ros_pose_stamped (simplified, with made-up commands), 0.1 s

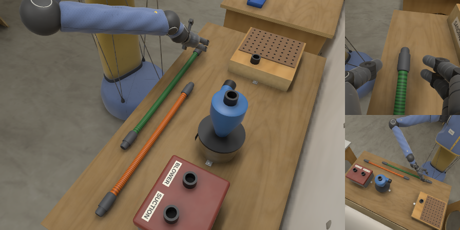R 567 40 99, -28 69 -67, 92 38 0, 76, tips 0 -51 177, 15 48 178, -15 48 178. Base. Camera 1300 -776 904, -45 42 -79, 67 74 1
pose: {position: {x: 0.5674, y: 0.0400, z: 0.0995}, orientation: {x: -0.508, y: -0.759, z: -0.228, w: 0.337}}
gripper: {position: 0.0762}
thumb: {thumb_x: 0.0000, thumb_y: -0.0505, thumb_z: 0.1768}
index: {index_x: 0.0152, index_y: 0.0482, index_z: 0.1780}
middle: {middle_x: -0.0152, middle_y: 0.0482, middle_z: 0.1780}
base: {forward: 0.0000, left: 0.0000, turn_left: 0.000}

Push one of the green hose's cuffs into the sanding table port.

pose: {position: {x: 0.5697, y: 0.0459, z: 0.0851}, orientation: {x: -0.534, y: -0.752, z: -0.223, w: 0.317}}
gripper: {position: 0.0764}
thumb: {thumb_x: 0.0000, thumb_y: -0.0503, thumb_z: 0.1768}
index: {index_x: 0.0152, index_y: 0.0481, index_z: 0.1780}
middle: {middle_x: -0.0152, middle_y: 0.0481, middle_z: 0.1780}
base: {forward: 0.0000, left: 0.0002, turn_left: 0.000}
